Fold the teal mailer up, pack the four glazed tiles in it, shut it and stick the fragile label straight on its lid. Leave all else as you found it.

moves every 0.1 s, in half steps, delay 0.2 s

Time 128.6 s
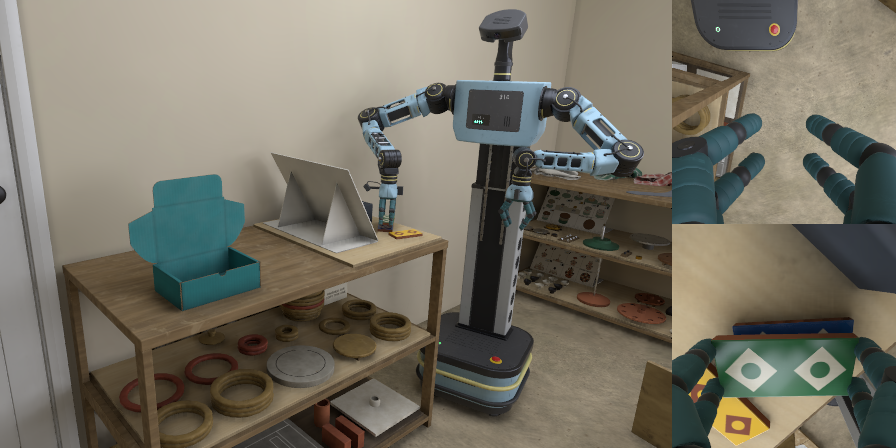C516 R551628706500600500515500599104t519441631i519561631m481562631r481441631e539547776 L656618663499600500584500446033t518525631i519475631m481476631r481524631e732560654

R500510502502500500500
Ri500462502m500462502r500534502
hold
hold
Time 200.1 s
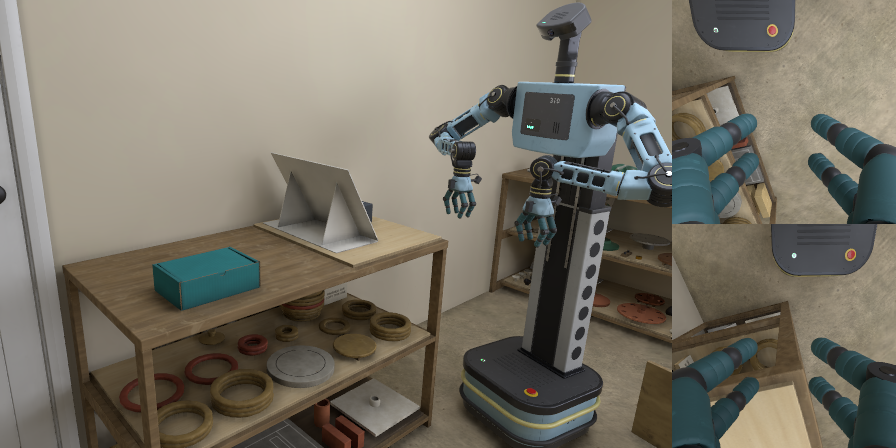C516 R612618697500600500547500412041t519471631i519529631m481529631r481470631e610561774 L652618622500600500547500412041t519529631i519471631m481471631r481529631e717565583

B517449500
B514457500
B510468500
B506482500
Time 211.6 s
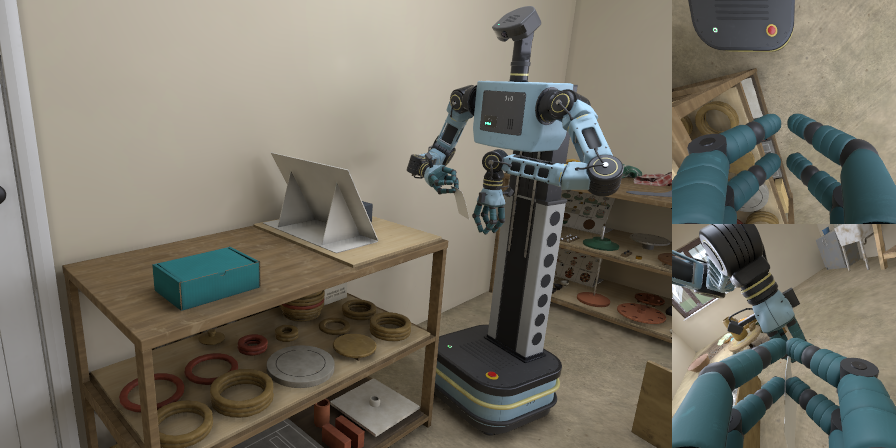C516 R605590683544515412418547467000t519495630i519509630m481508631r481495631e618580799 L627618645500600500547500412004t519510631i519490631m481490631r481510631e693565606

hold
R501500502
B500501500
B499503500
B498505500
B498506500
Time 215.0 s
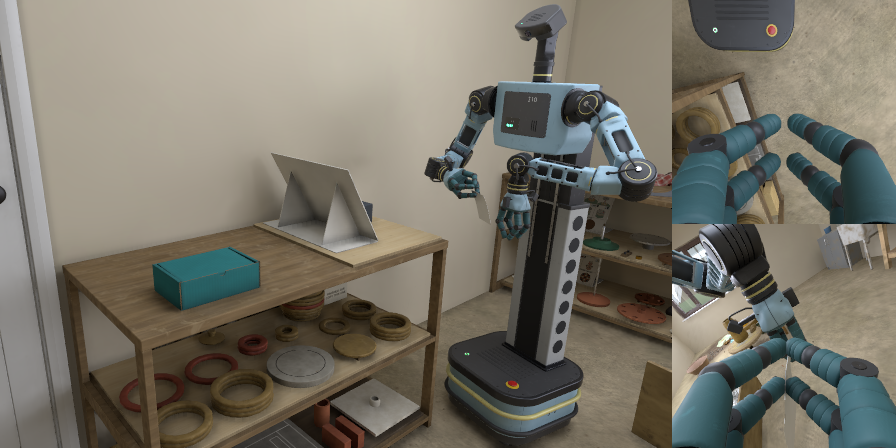C516 R619591669544515411418547467000t519495630i519509630m481508631r481495631e633580784 L641618631500600500547500412004t519510631i519490631m481490631r481510631e707565592

B497510500
B497509500
B497508500
B498507500
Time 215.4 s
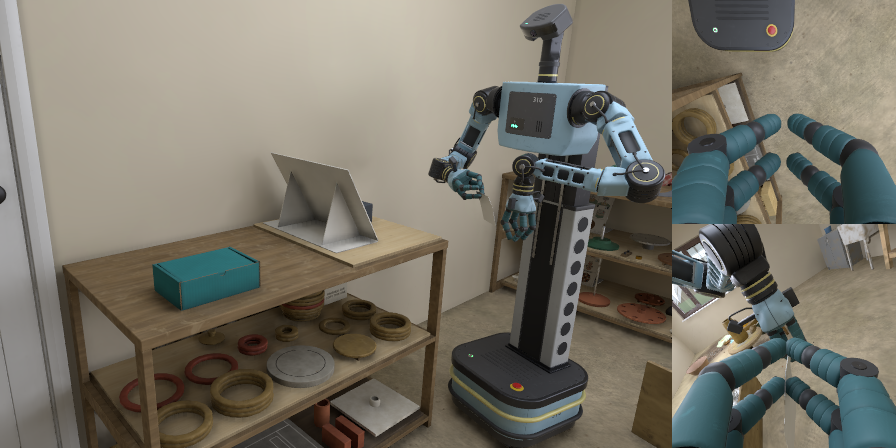C516 R623591665544515411418547467000t519495630i519509630m481508631r481495631e636580781 L645618627500600500547500412004t519510631i519490631m481490631r481510631e710565588

B499506500
B499505500
B499504500
hold
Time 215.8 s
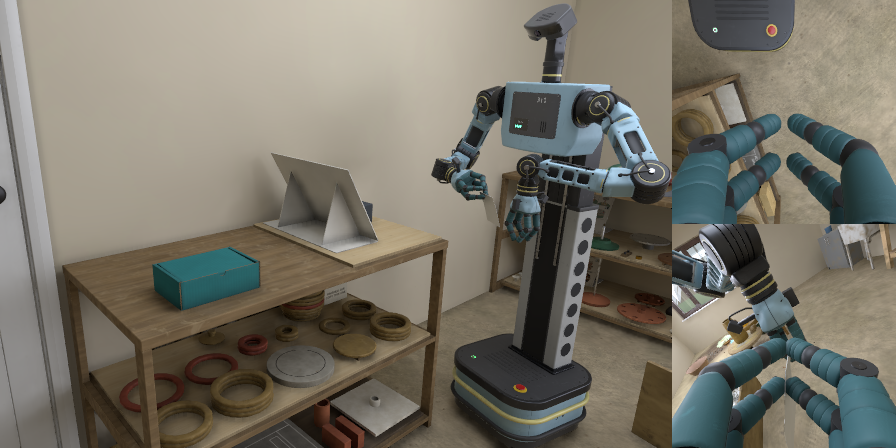C516 R625591663544515411418547468000t519495630i519509630m481508631r481495631e638580779 L647618625500600500547500412004t519510631i519490631m481490631r481510631e712565586

hold
B499501500
B499503500
B499504500
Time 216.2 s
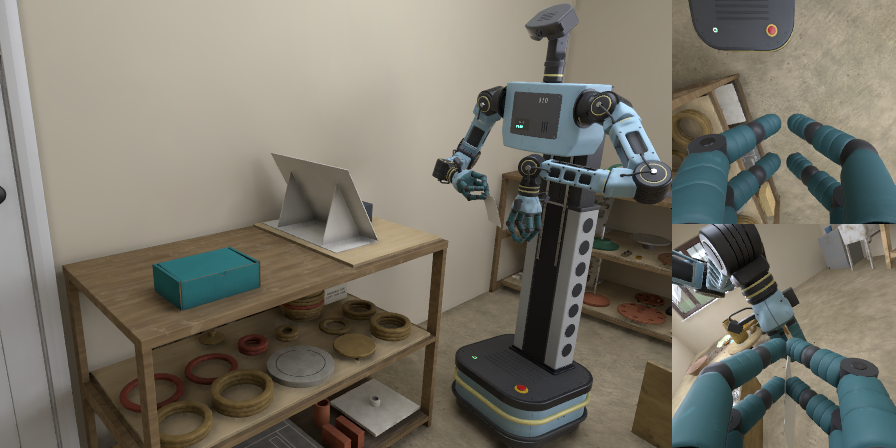C516 R626591662544515411418547467000t519495630i519509630m481508631r481495631e639580778 L648618624500600500547500412004t519510631i519490631m481490631r481510631e713565585

B499505500
B498507500
B497508500
B497509500
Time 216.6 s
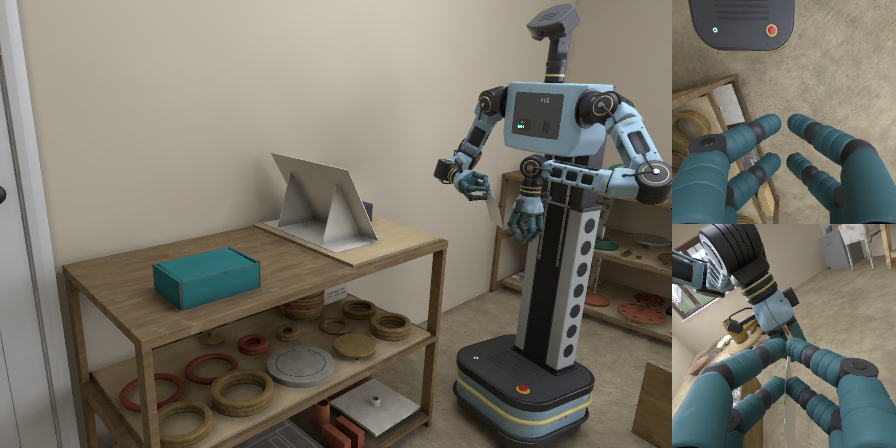C516 R627591661544515411418547467000t519495630i519509630m481508631r481495631e640580777 L649618623500600500547500412004t519510631i519490631m481490631r481510631e714565584

B498509500
B497510499
B497510499
B497510500
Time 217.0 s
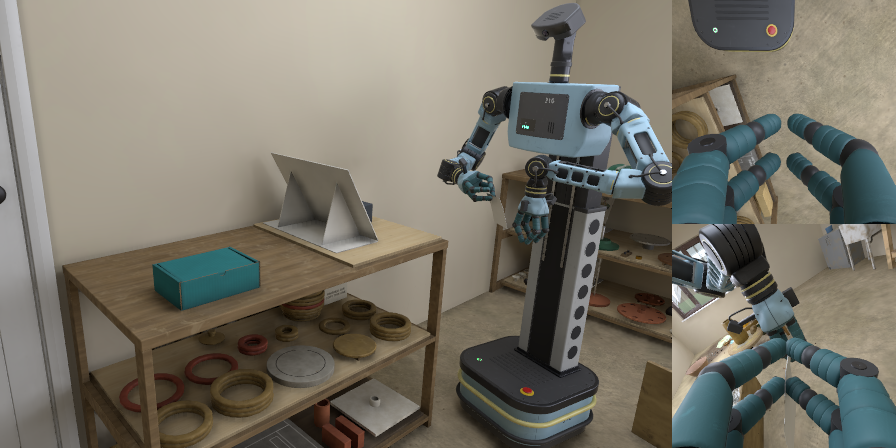C516 R630591659544515411418547467000t519495630i519509630m481508631r481495631e643580774 L651618620500600500547500412004t519510631i519490631m481490631r481510631e717565581

B497509500
B497509500
B498509500
B498508500
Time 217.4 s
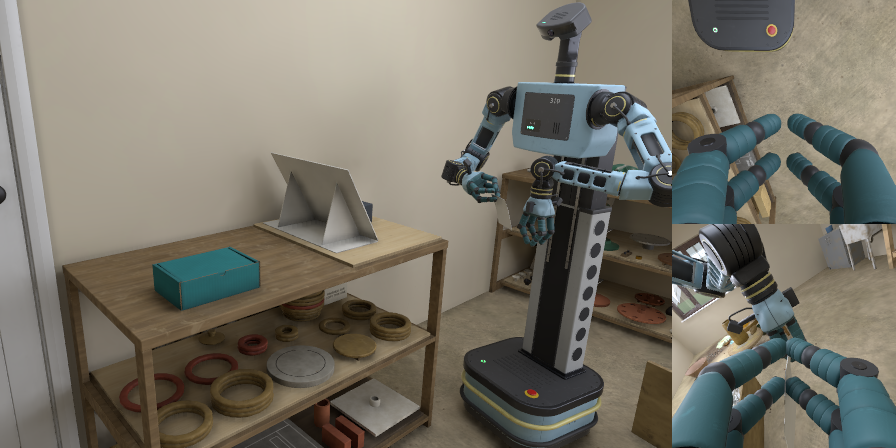C516 R633591656544515411418547468000t519495630i519509630m481508631r481495631e646580771 L654618617500600500547500412004t519510631i519490631m481490631r481510631e720565578

B498506500
B498505500
Rt500503499 B499504500
B499503500
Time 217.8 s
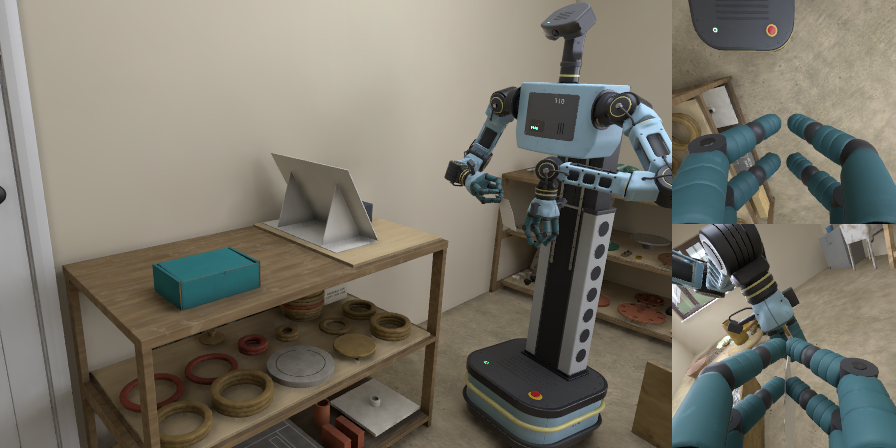C516 R635591653544515411418547468000t519495630i519509630m481508631r481495631e649580768 L657618614500600500547500412004t519510631i519490631m481490631r481510631e722565576

hold
hold
B500502500
Rt500502499 B499504500
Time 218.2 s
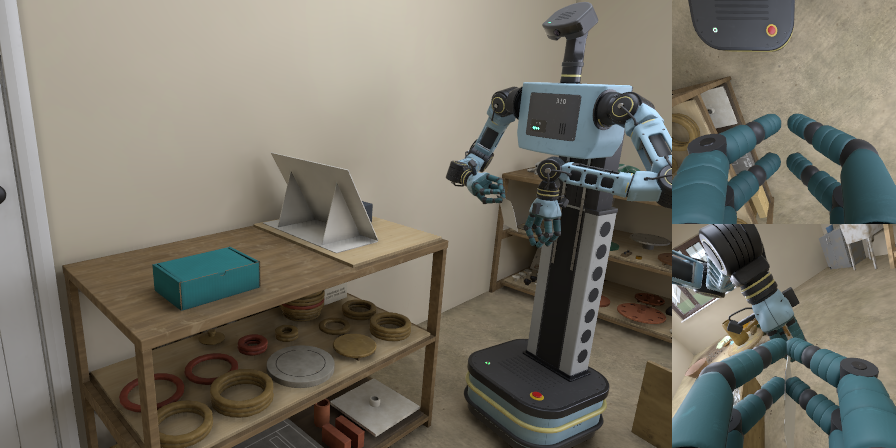C516 R636591652544515411418547468000t519496630i519509631m481508631r481495631e650580767 L658618614500600500547500412004t519510631i519490631m481490631r481510631e723565575

B498505500
B498506500
B498508500
B498509500
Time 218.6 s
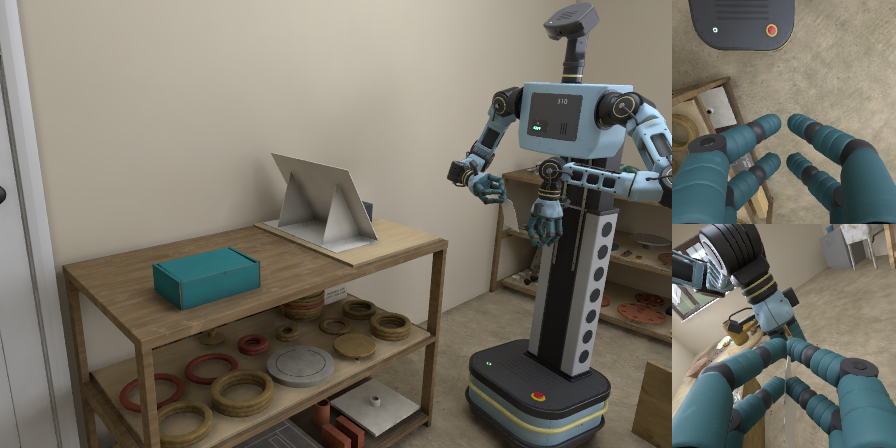C516 R637591651544515411418547468000t519496630i519509631m481508631r481495631e651580767 L659618613500600500547500412004t519510631i519490631m481490631r481510631e724565574

B497509500
B497509500
B497510499
B497510499
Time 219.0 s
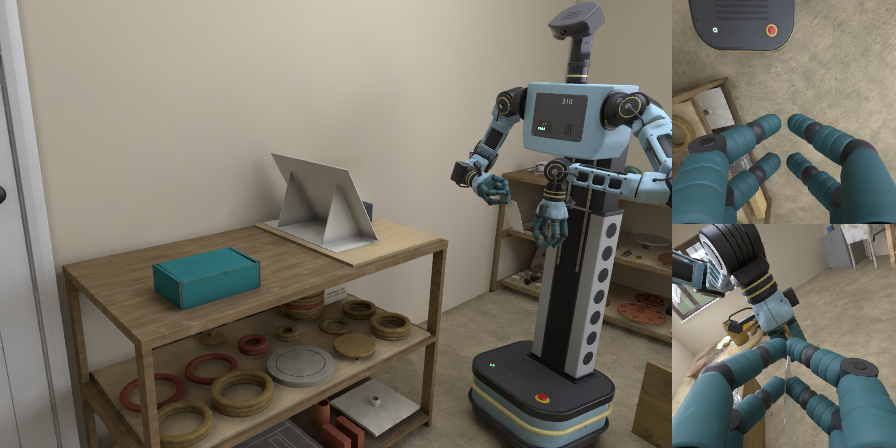C516 R640591648544515411418547468000t519496630i519509631m481508631r481495631e653580764 L662618610500600500547500412004t519510631i519490631m481490631r481510631e727565571

B497510500
B497509500
B498509500
B498508500
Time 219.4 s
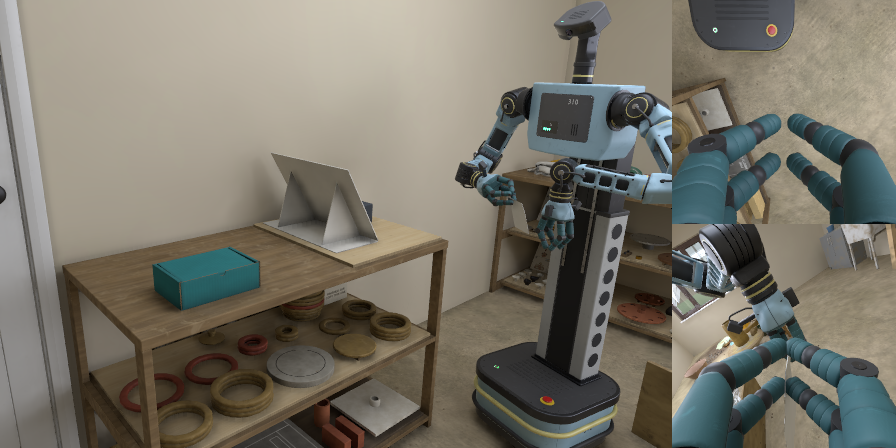C516 R643591645544515411418547468000t519496630i519509631m481508631r481495631e656580761 L665618607500600500547500412004t519510631i519490631m481490631r481510631e730565568

B498507500
B498505500
B499504500
hold
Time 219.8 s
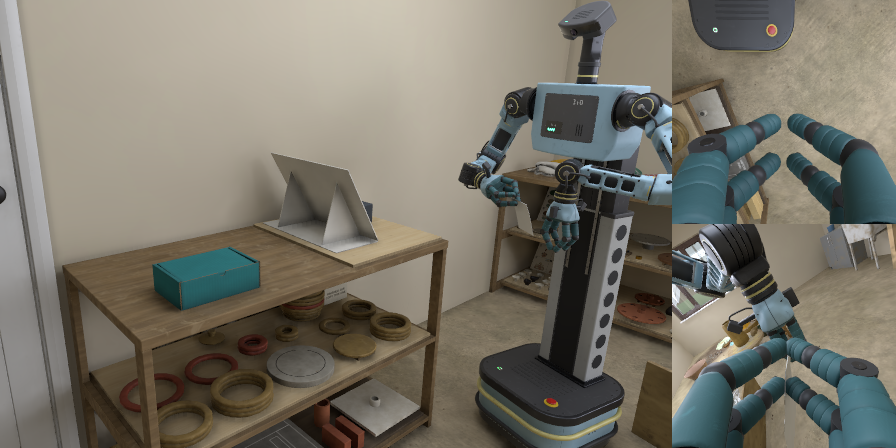C516 R645591643544515411418547468000t519496630i519509631m481508631r481495631e659580758 L667618604500600500547500412004t519510631i519490631m481490631r481510631e732565566

hold
B499502500
B498505500
B498507500
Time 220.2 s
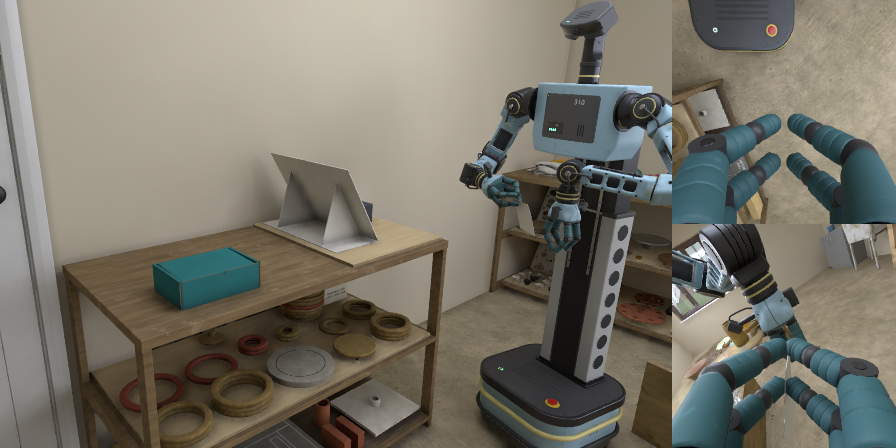C516 R646591642544515411418547468000t519496630i519509631m481508631r481495631e660580757 L667618604500600500547500412004t519510631i519490631m481490631r481510631e733565565

B498507500
B499505500
hold
hold
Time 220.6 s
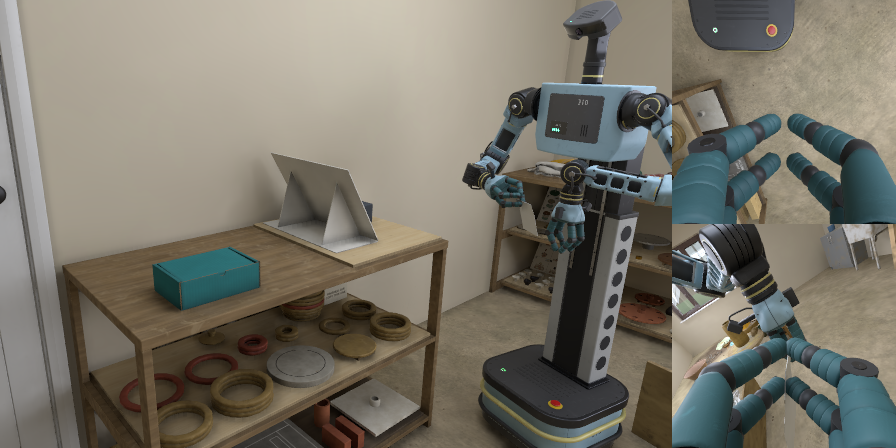C516 R648591640544515411418547468000t519496630i519509631m481508631r481495631e662580756 L670618602500600500547500412004t519510631i519490631m481490631r481510631e735565563

B501501499
B503503497
B504504497
B504504497
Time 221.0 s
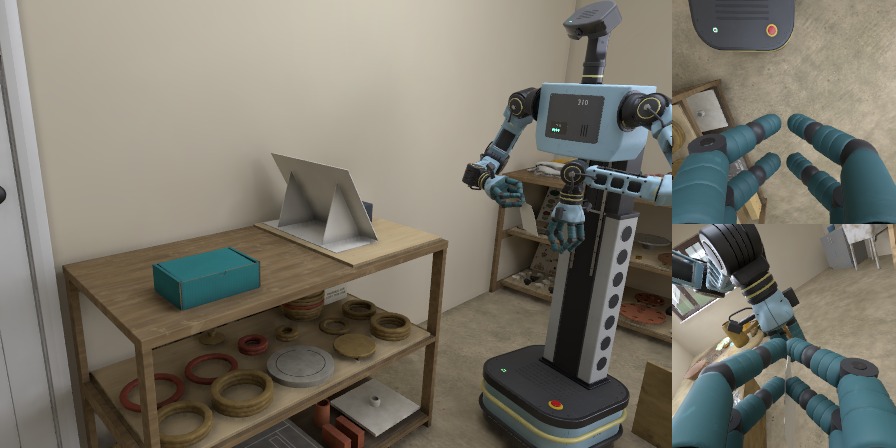C516 R648591640543515411418547468000t519496630i519509631m481508631r481495631e662580755 L669617602500600500547500412004t519510631i519490631m481490631r481510631e735565562

B505505496
B506506495
B507506495
B507507495
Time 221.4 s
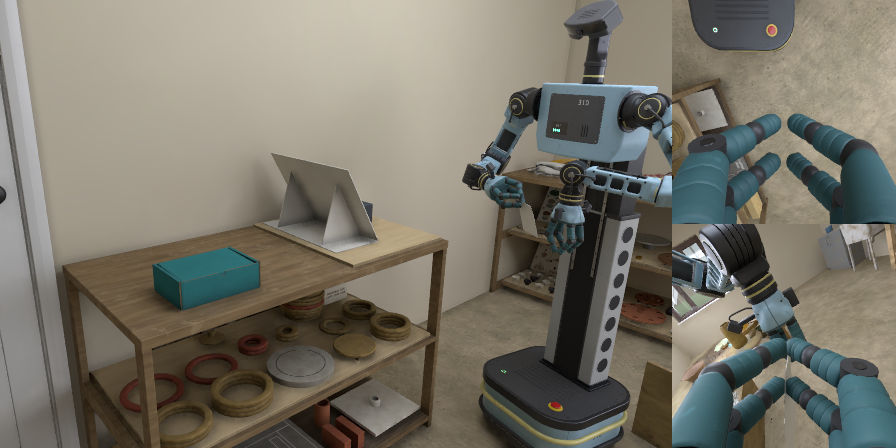C516 R646591638542515411418547469000t519496630i519509631m481508631r481495631e662580753 L668618599500600500546500411004t519510631i519490631m481490631r481510631e733565560

B507507494
B507507494
B508507494
B508508494
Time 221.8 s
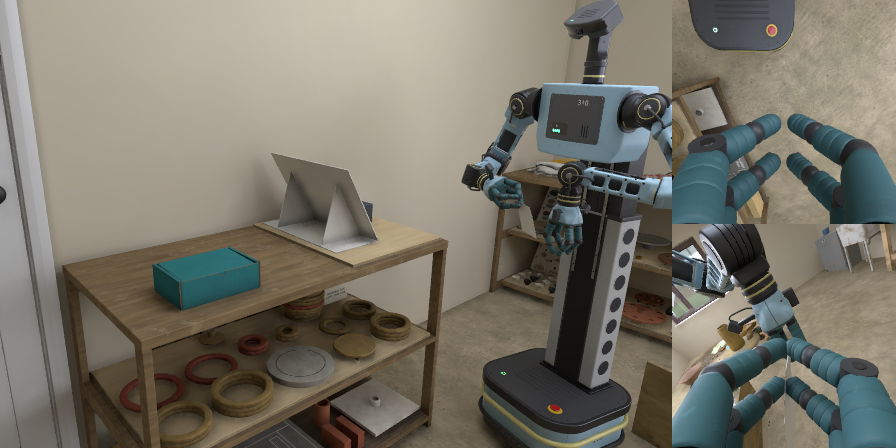C516 R644591635541515410417547470000t519496630i519509631m481508631r481495631e662580750 L665618596500600500544500410004t519510631i519490631m481490631r481510631e730565555

B508507494
B507507494
B507506495
B506506495
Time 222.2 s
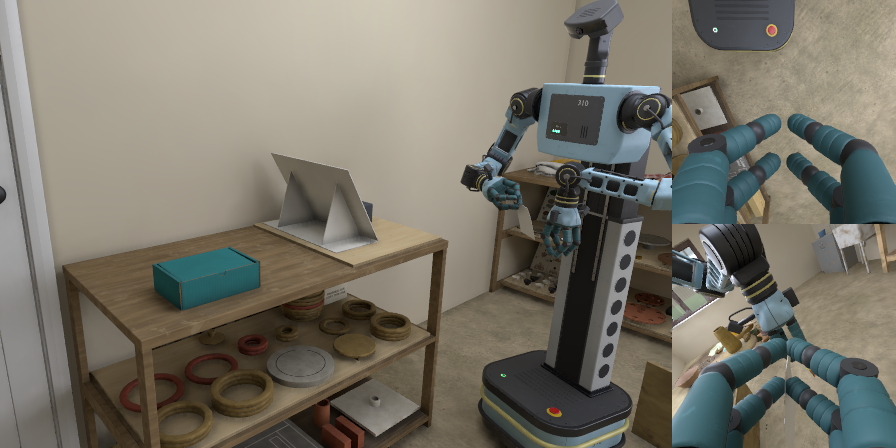C516 R642591632539515409417547472000t519496630i519509631m481508631r481495631e662580747 L662618592500600500543500409004t519510631i519490631m481490631r481510631e726565551

B505505496
B505505496
B504504497
B503503498
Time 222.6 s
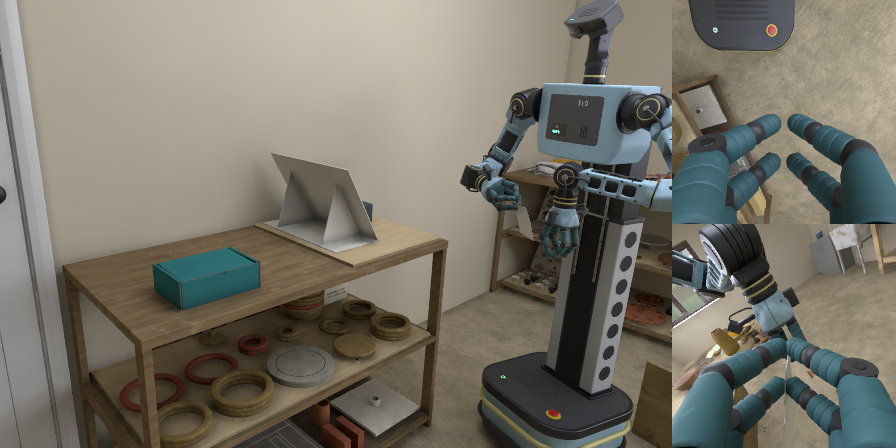C516 R641591630538515409416547473000t519496630i519509631m481508631r481495631e662580744 L660618590500600500541500409004t519510631i519490631m481490631r481510631e723565547

B502502499
hold
B501501499
hold
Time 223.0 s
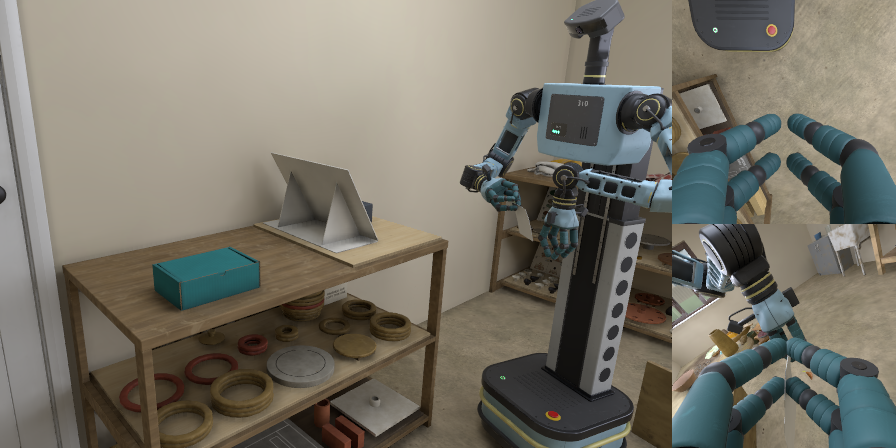C516 R640591628538515409416547473000t519496630i519509631m481508631r481495631e661580742 L659618589500600500541500409004t519510631i519490631m481490631r481510631e722565545

B502502498
B503503497
B504504497
B505505497
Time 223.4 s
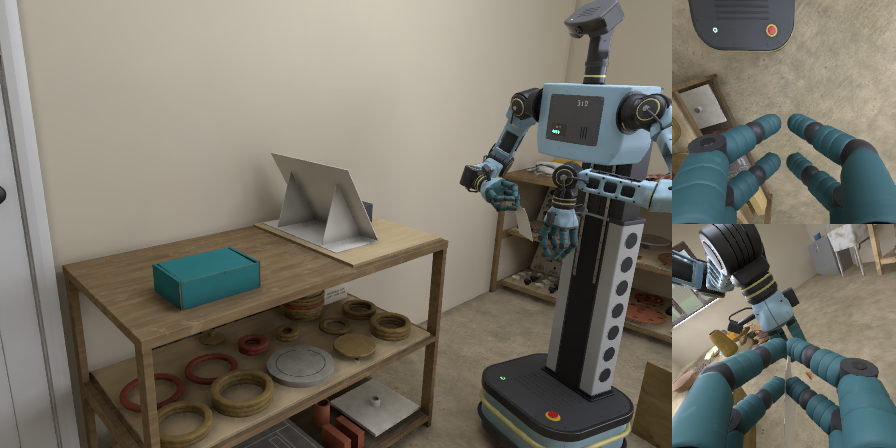C516 R639591628537515408416547474000t519496630i519509631m481508631r481495631e661580742 L658618588500600500540500409004t519510631i519490631m481490631r481510631e721565545

B506505496
B506506495
B507507494
B507507494
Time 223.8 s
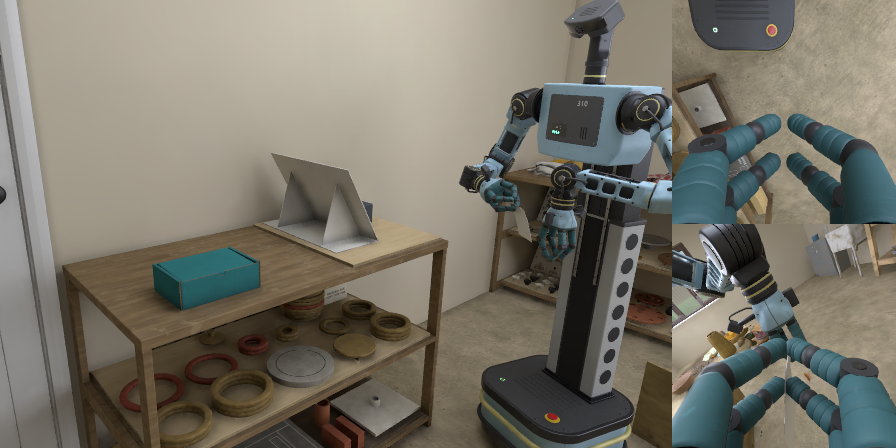C516 R638591626536515408416547474000t519496630i519509631m481508631r481495631e661580740 L657618586500600500540500408004t519510631i519490631m481490631r481510631e719565542

B508507494
B508507494
B507507494
B507507494
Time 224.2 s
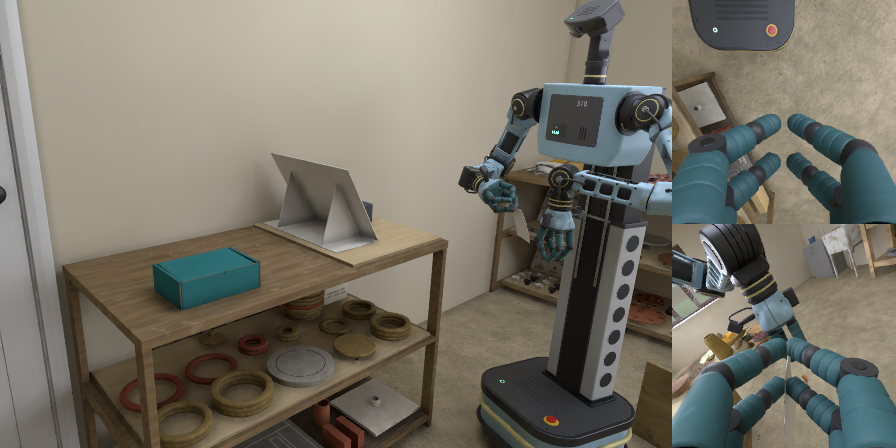C516 R636591623535515407415547476000t519496630i519509631m481508631r481495631e661580737 L653618583500600500538500407004t519510631i519490631m481490631r481510631e715565538

B507507495
B507506495
Rt500501499 B506505496
B505505496
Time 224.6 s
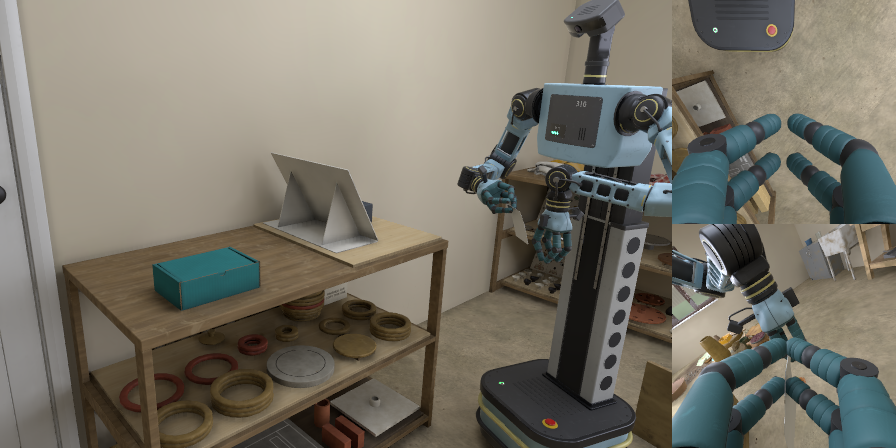C516 R633591620533515407415547478000t519496630i519509631m481508631r481495631e661580734 L651618580500600500536500407004t519510631i519490631m481490631r481510631e711565534

B504504497
Rt500502499 B503503497
hold
B501501499
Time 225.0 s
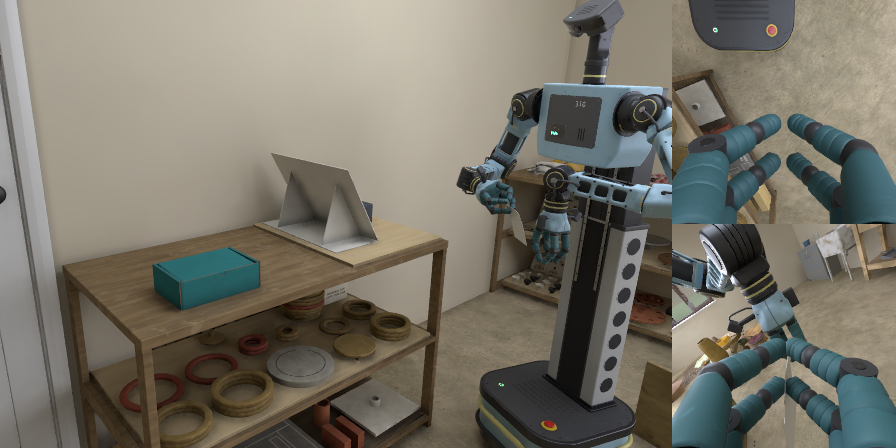C516 R632591619532515406415547478000t519495630i519508630m481508631r481495631e660580731 L648618578500600500535500406004t519510631i519490631m481490631r481510631e709565531

hold
B501502499
B502502498
B503503498
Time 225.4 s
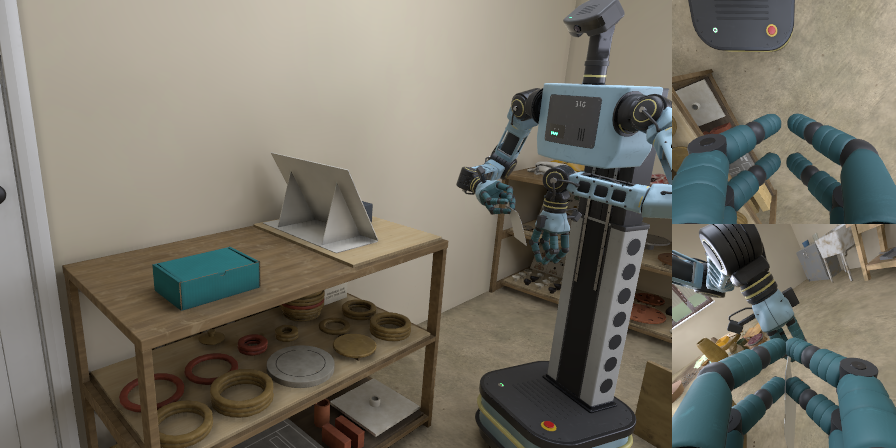C516 R632591618532515406414547479000t519495630i519508630m481508631r481495631e660580731 L648618578500600500535500406004t519510631i519490631m481490631r481510631e708565530

B504504497
B505505496
B506506495
B507507495
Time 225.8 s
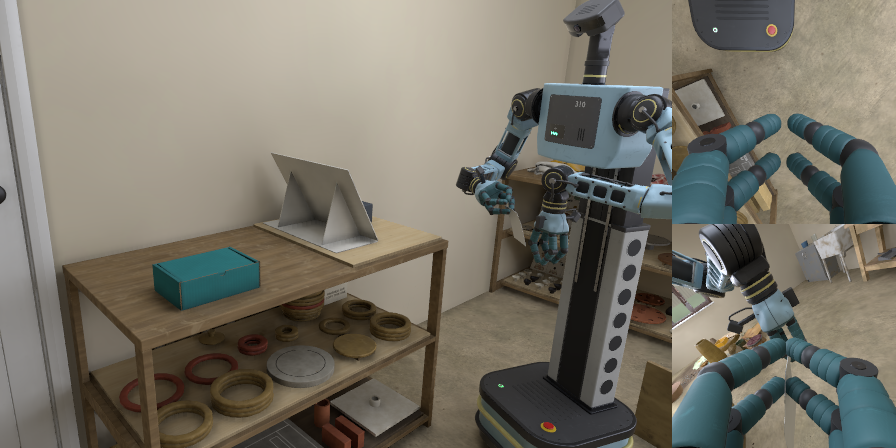C516 R630591617531515406414547479000t519495630i519508630m481508631r481495631e660580729 L647618576500600500534500406004t519510631i519490631m481490631r481510631e707565529

B507507495
B508507494
Rt500503499 B508507494
B508507494
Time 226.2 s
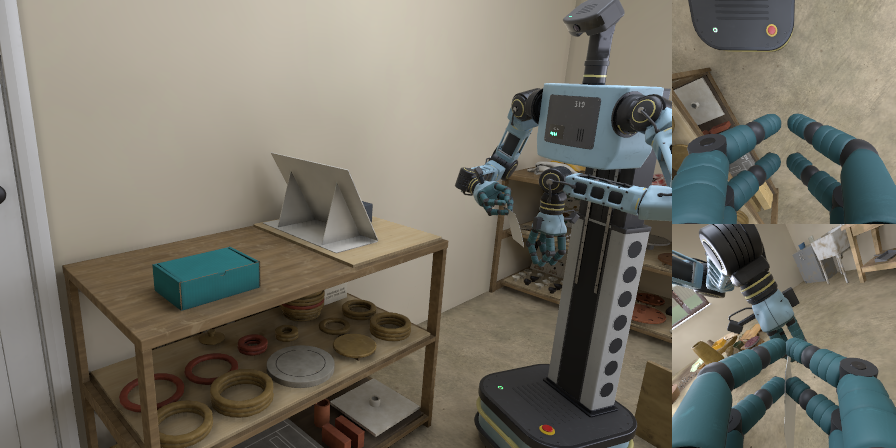C516 R628591614530515406414547481000t519495630i519508630m481508631r481495631e660580727 L644618573500600500533500405004t519510631i519490631m481490631r481510631e703565525

B507507494
B507507494
B506506495
B506506496
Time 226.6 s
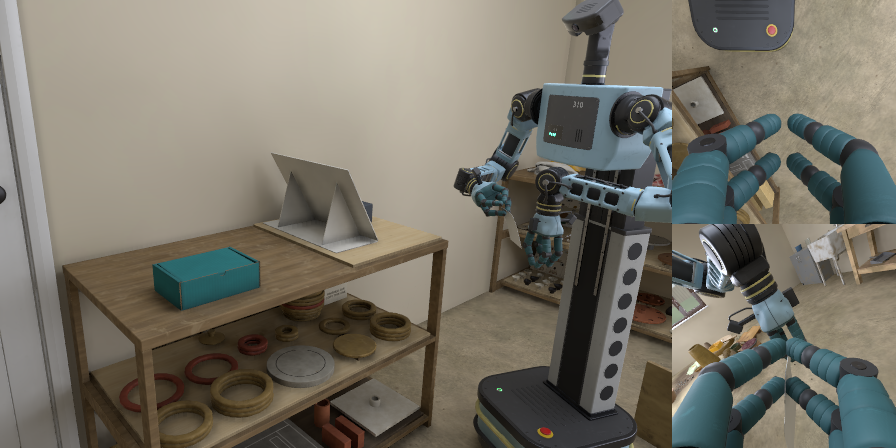C516 R626591612528515405414547482000t519495630i519508631m481508631r481495631e659580723 L641618570500600500531500405004t519510631i519490631m481490631r481510631e699565521

B505505496
B505504496
B504503497
B502503498
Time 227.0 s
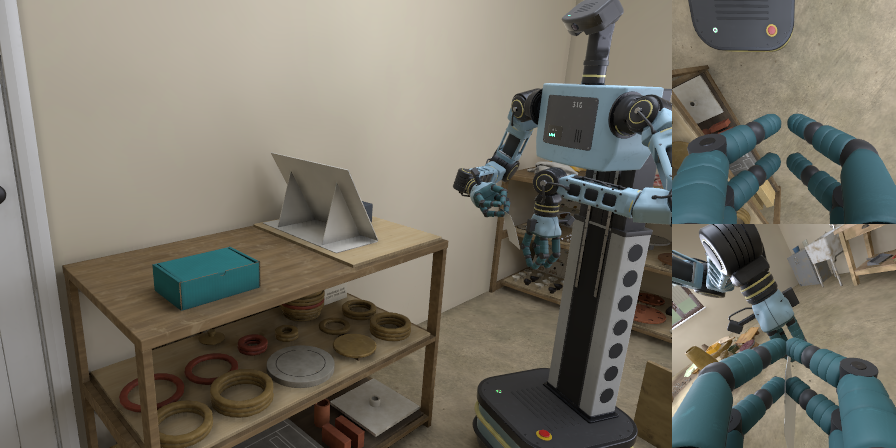C516 R624591610527515405413547483000t519495630i519508631m481508631r481495631e659580721 L638618568500600500530500405004t519510631i519490631m481490631r481510631e696565518

hold
B501501500
Rt500502499
B502501499
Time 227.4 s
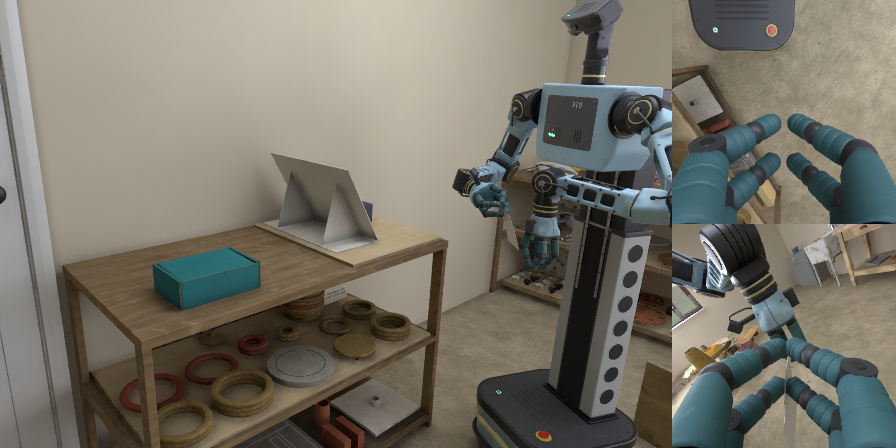C516 R623591609526515405413547484000t519495630i519508631m481508631r481495631e659580720 L637618567500600500529500404004t519510631i519490631m481490631r481510631e694565516

B503503497
B504504496
B505505496
B506505496
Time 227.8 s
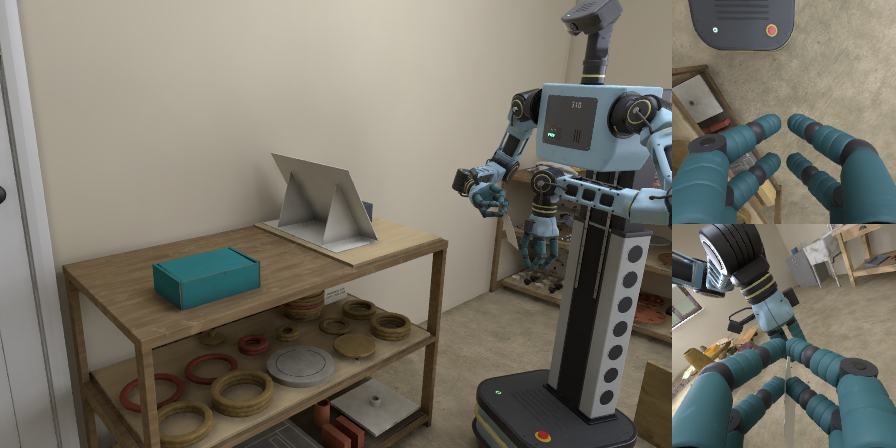C516 R622591609526515404413547484000t519495630i519508631m481508631r481495631e658580719 L636618567500600500529500404004t519510631i519490631m481490631r481510631e693565516

B506506495
B507507495
B507507494
B507507494
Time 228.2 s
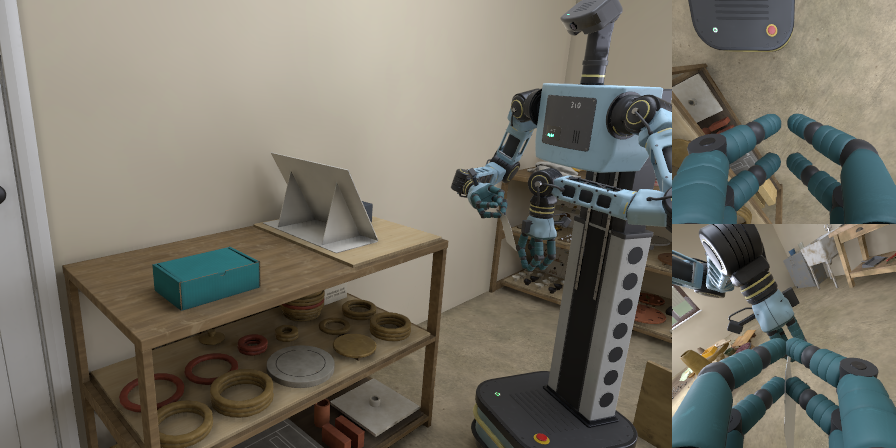C516 R620591606524515404413547486000t519495630i519508631m481508631r481495631e658580716 L634618564500600500527500404004t519510631i519490631m481490631r481510631e690565513

B508507494
B508507494
B507507494
B507507495
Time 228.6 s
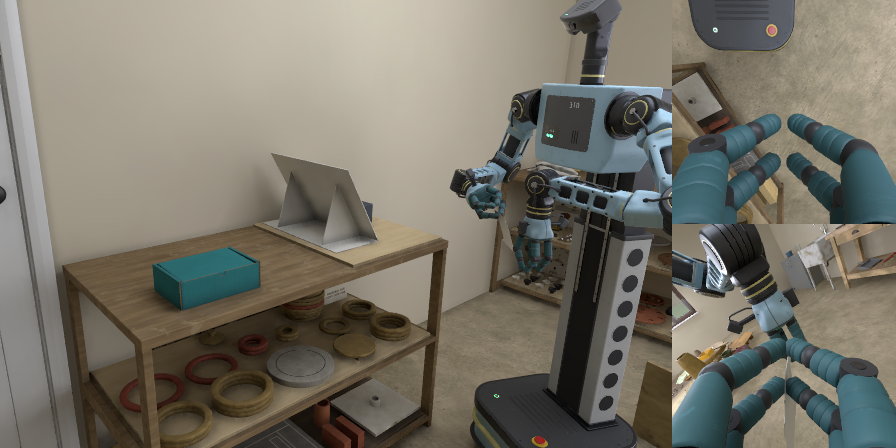C516 R618591604523515404413547487000t519495630i519508631m481508631r481495631e657580713 L631618562500600500526500403004t519510631i519490631m481490631r481510631e686565509

B507506495
B506506496
B505505496
B504504497
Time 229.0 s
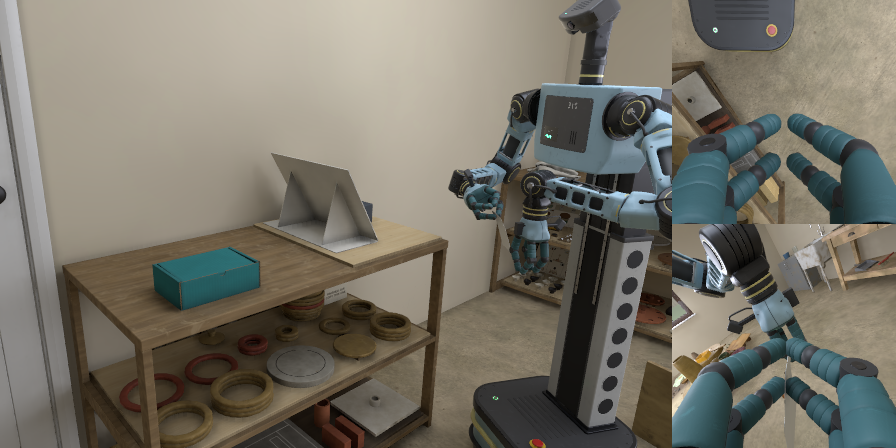C516 R615591601521515403413547488000t519495630i519508631m481508631r481495631e657580710 L627618559500600500524500403004t519510631i519490631m481490631r481510631e682565506

B503503497
hold
B501501499
hold
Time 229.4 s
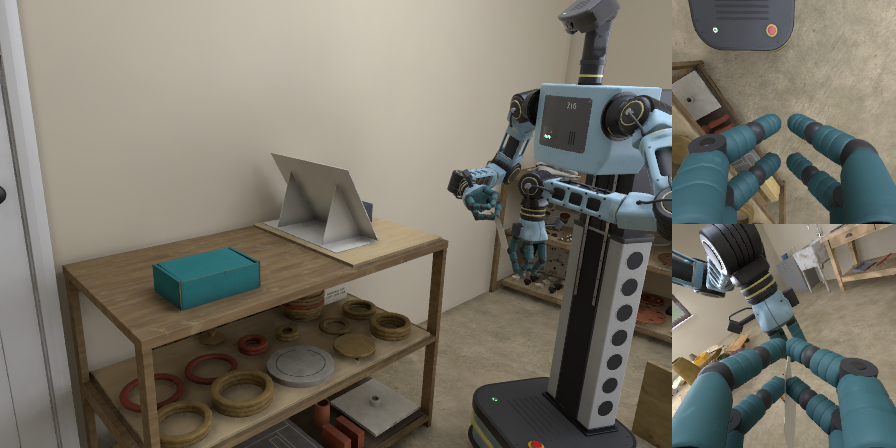C516 R614591600520515403413547489000t519495630i519508631m481508631r481495631e656580708 L626618558500600500523500403004t519510631i519490631m481490631r481510631e679565504

B501501499
B502502499
B504503498
B504504497
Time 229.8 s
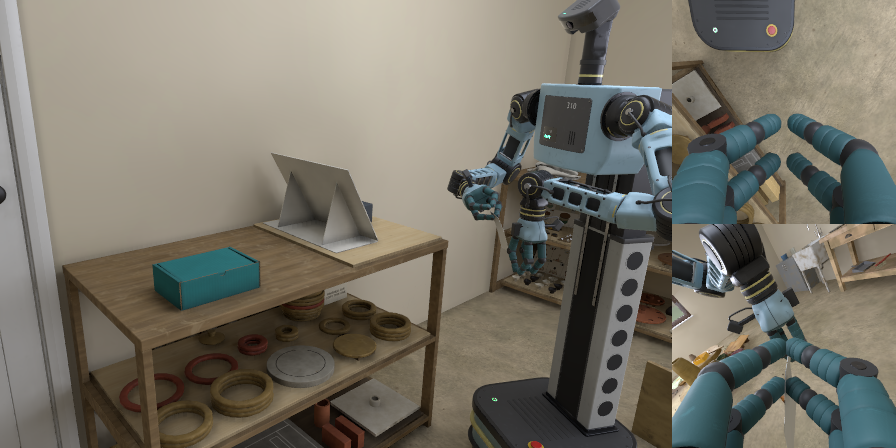C516 R614591600520515403413547489000t519495630i519508631m481508631r481495631e656580708 L625618557500600500523500403004t519510631i519490631m481490631r481510631e679565503

B505505496
B506506495
B507506495
B507507494
